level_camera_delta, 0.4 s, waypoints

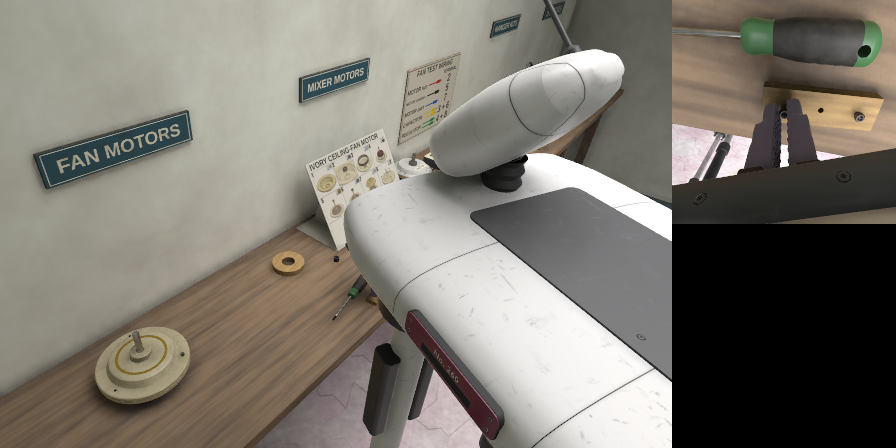R 153 883 942, 0 100 0, 23 0 97, 8. Base. Camera 919, 3 57 82, 100 -5 0

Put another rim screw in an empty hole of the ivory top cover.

R463455478503490512492
